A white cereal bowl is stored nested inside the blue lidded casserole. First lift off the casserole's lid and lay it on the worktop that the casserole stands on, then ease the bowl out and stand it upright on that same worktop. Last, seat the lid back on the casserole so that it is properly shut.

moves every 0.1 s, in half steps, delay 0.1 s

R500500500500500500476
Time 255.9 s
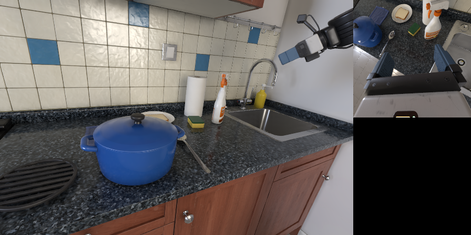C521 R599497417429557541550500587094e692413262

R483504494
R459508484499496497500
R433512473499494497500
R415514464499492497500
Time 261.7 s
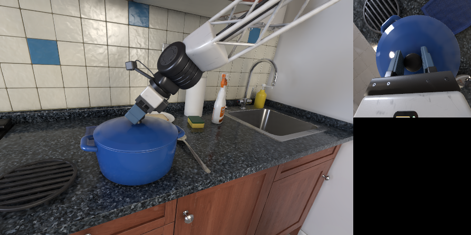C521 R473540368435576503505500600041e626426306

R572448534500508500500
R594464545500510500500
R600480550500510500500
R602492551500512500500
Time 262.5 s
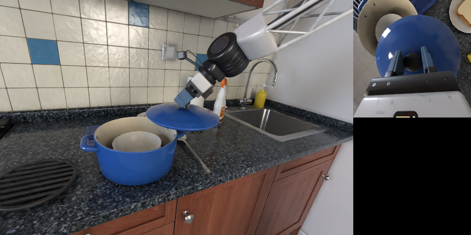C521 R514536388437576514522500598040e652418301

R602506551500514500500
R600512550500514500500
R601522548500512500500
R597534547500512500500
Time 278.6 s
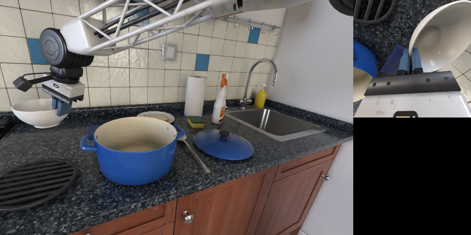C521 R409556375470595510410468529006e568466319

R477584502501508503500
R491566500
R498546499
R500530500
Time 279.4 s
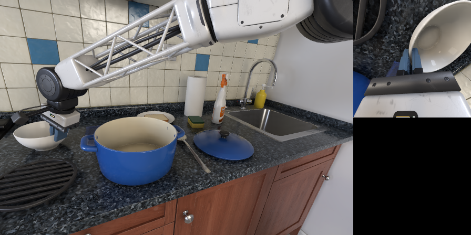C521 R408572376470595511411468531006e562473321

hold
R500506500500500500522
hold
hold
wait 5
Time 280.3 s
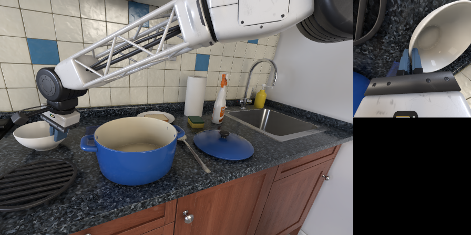C521 R408572376469595511411467531013e562473321

hold
hold
hold
hold
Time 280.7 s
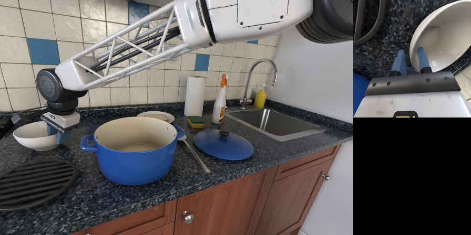C521 R408573376469595511411468531028e562473321

hold
R511468496500500500540
R521434493500502500540
R536406491496508503540
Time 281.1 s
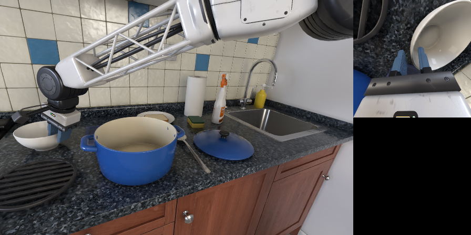C521 R411564375469594511411467532029e565469320

R547408492493516505540
R562406497491522509534
R575418502489524508500
R588434508488526510500
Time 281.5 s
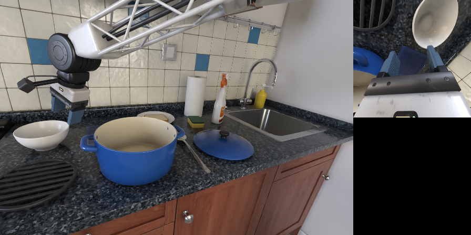C521 R422547374466593510418465546070e580455316

R597452515488526510500
R605472519488528510500
R607486523487530512500
R610496526487530512500
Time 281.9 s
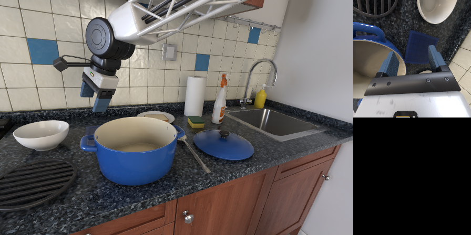C521 R444540378460591510433464565070e599441314

R610496526487530512500e581444494
R609500528486532511500
R608500525486532511500
R609498528485532512500
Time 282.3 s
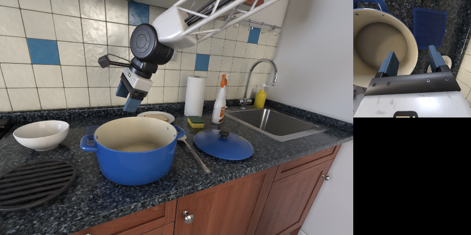C521 R470539384453588511456466583070e616430313

R609498528487532513500
R610500526487532512500
R610500526486532511500
R609500528485532512500
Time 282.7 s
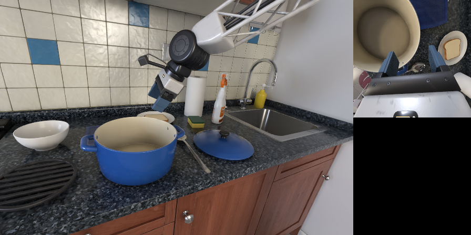C521 R491539389449585513477472593070e633423309

R609500528487532513500
R609498528487532512500
R609498528487532512500
R609500528486530511500
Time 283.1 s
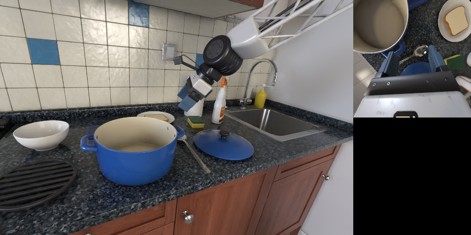C521 R517539396444581518505482598070e649418305

R609500528488530510500
R610500526488528510500
R610506526488526510500
R605522526488526510500
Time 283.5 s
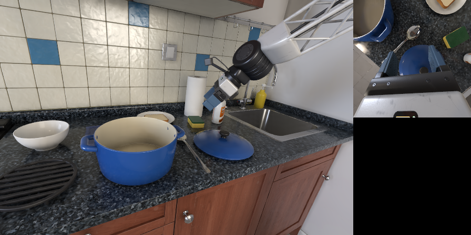C521 R540540402441578523526492596070e662416299

R597540526489526508500
R575562520492522507500
R550572512494518508500
R529568505496510504500
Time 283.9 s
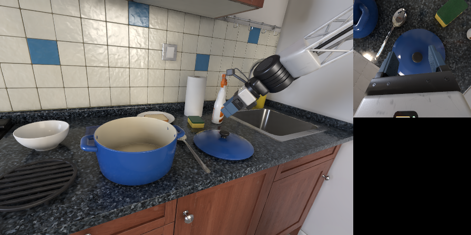C521 R555553405440576527541500591070e665417299

R512548504
R504532502
R500518500
R500506500
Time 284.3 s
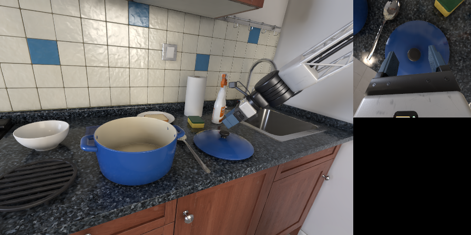C521 R556559406441576527541500591070e663419302

hold
hold
R488528505
R479556510
R483560507
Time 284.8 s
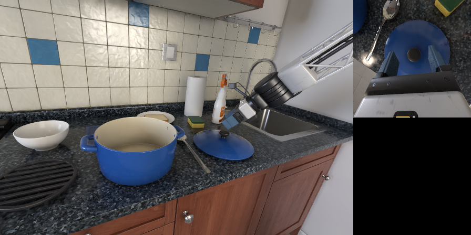C521 R554563406441576527541500591070e660422306

R491542504
R497528501
R500516500
R500506500
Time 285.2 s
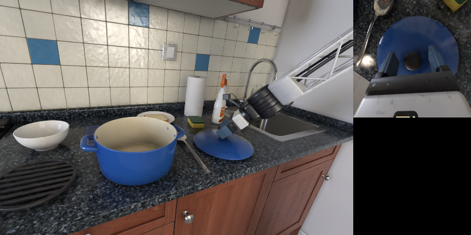C521 R552571407441576527541500591070e657425309

hold
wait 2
R500500500500500500460
R500500500500500500460
R500500500500500500460
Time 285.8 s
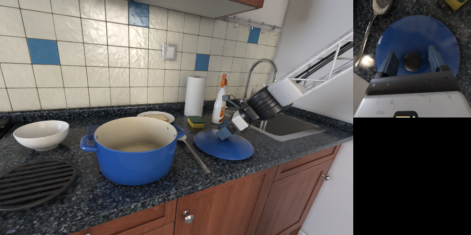C521 R552572407441576527541500591065e657426309

R500500500500500500460
R500500500500500500460
R500500500500500500460
hold
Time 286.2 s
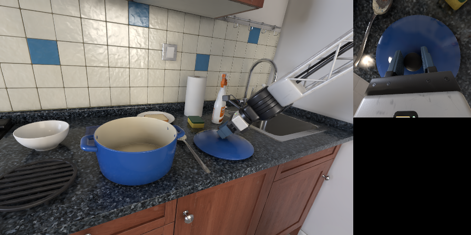C521 R552572407441576527541500591041e657426309

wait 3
R500474500
R498446499
R491414496500498500500
R482396491500494500500
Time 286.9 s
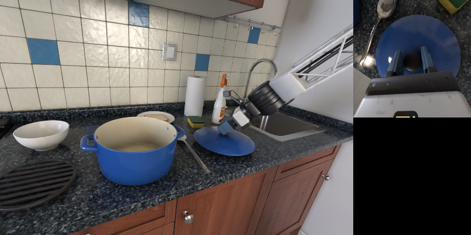C521 R551560406441576526540500592041e659421306

R466392483502492501500
R450402475502490501500
R433418469500488500500
R422432463500486500500
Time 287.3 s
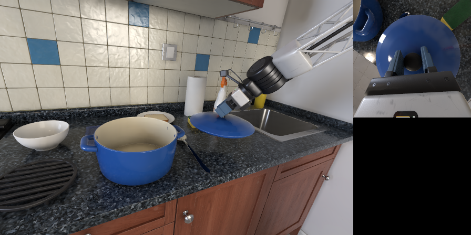C521 R540543401439577521532500595041e662416300

R413448459502488501500
R409456454501488503500
R407468453499486502500
R405476452500486500500
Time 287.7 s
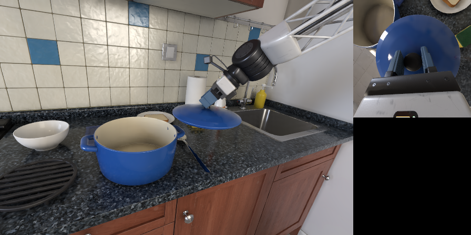C521 R523536392437576516524500597041e657416300

R405484452500486500500
R403486452500486500500
R405490452502486501500
R405492452502488501500
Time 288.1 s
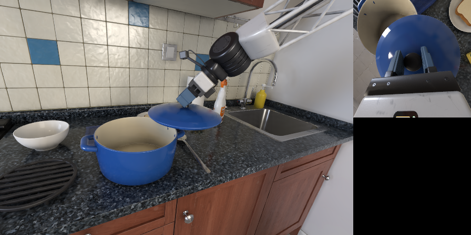C521 R502535382436576509514500599041e647418302

R405492452500488500500
R405492452500490500500
R411494455500490500500
R418500459499492502500
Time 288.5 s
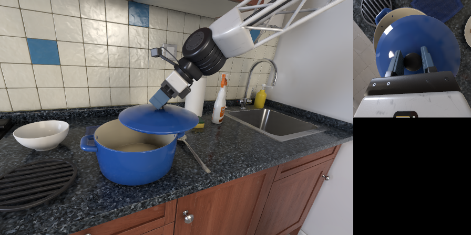C521 R480535371436576504506500600041e635422304

R437506470
R457510478
R476510490
R489508495
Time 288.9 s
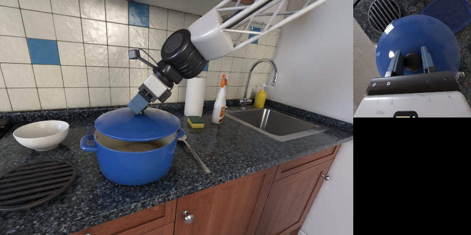C521 R472539367435576503505500600041e627425305

hold
hold
hold
hold
R502506501
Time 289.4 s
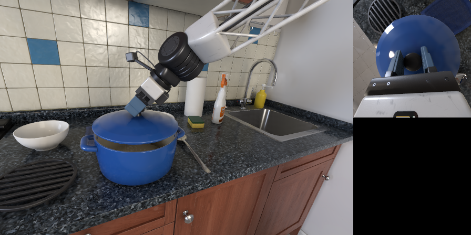C521 R472539367435576503505500600041e627425305

R502518501
R503522499
R503516499
R503510499
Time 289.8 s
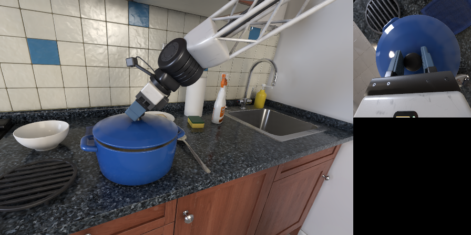C521 R472544367435576503505500600041e625426306

R502506501
R502500501
hold
hold
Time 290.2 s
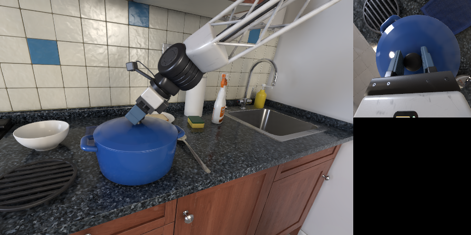C521 R472545367435576503505500600041e624426307

R500502500500500500522
hold
hold
hold
hold
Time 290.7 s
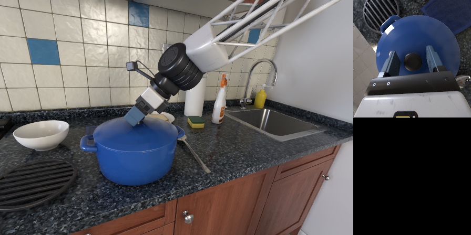C521 R472545367435576503505500600063e624427307

hold
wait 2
R510468498500500500532
R523436498
R541412498
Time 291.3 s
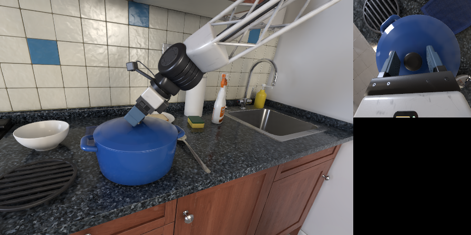C521 R474539367435576503505500600069e629424305

R557412497
R567416496
R569430497
R557446497
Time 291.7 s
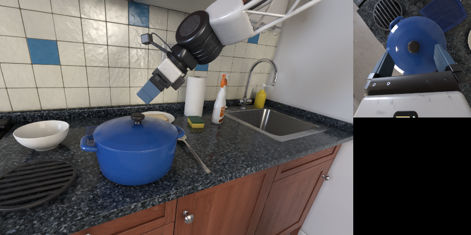C521 R485524366435576503505500600094e645418298

R541462498
R526478497
R516484499
R507494499
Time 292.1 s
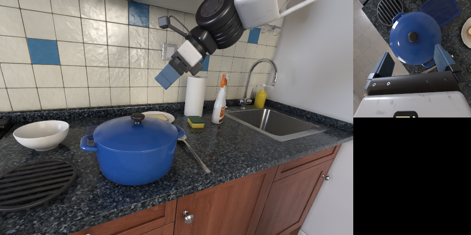C521 R494516366435576503505500600094e652416295

R502498501
hold
hold
hold
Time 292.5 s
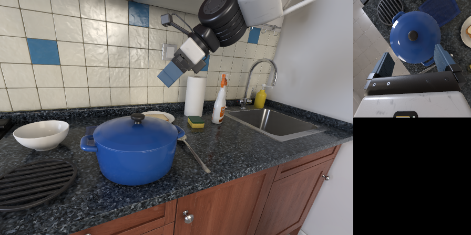C521 R494516366435576503505500600094e652416295

hold
hold
hold
hold
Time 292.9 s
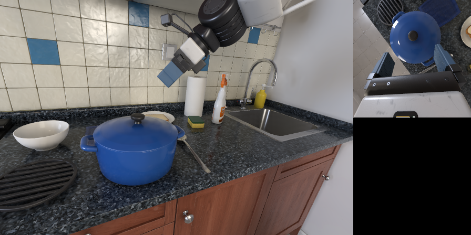C521 R494516366435576503505500600094e652416295

hold
hold
hold
hold
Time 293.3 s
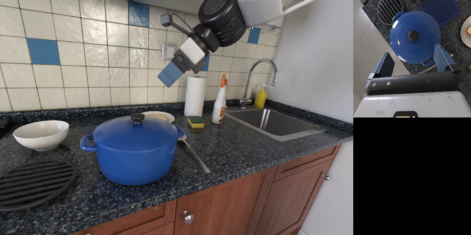C521 R494516366435576503505500600094e652416295

done
